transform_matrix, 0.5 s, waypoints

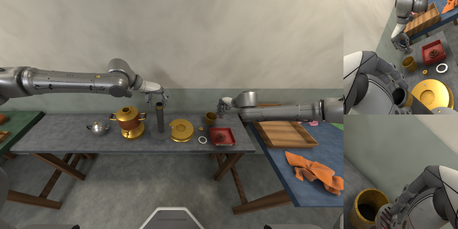R 701 -324 120, 6 1 -100, 97 22 6, 7, tips 16 37 134, 25 58 136, 7 61 136, -11 53 131. L 585 67 282, 3 -9 -100, -37 92 -10, 29, tips 16 -33 132, 28 -76 134, 5 -79 134, -12 -85 131. Base. Head 0 46. Camera 137 -1 684, 69 0 -72, 0 -100 0
right matrix: -0.217 0.974 0.057 0.701 0.976 0.217 0.007 -0.324 -0.006 0.057 -0.998 0.120; gripper: 0.007; thumb: 0.016 0.037 0.134; index: 0.025 0.058 0.136; middle: 0.007 0.061 0.136; ring: -0.011 0.053 0.131
left matrix: -0.929 -0.369 0.033 0.585 -0.370 0.924 -0.094 0.067 0.004 -0.099 -0.995 0.282; gripper: 0.029; thumb: 0.016 -0.033 0.132; index: 0.028 -0.076 0.134; middle: 0.005 -0.079 0.134; ring: -0.012 -0.085 0.131
base: 0.000 0.000 0.000
head: 0.000 0.800

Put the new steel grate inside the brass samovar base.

right matrix: -0.385 0.921 0.055 0.654 0.923 0.385 0.020 -0.129 -0.002 0.059 -0.998 0.108; gripper: 0.000; thumb: 0.017 0.050 0.129; index: 0.024 0.051 0.133; middle: 0.006 0.055 0.133
left matrix: -0.929 -0.369 0.035 0.584 -0.370 0.924 -0.095 0.068 0.003 -0.101 -0.995 0.284; gripper: 0.014; thumb: 0.021 -0.056 0.123; index: 0.025 -0.066 0.133; middle: 0.005 -0.069 0.131; ring: -0.011 -0.085 0.131
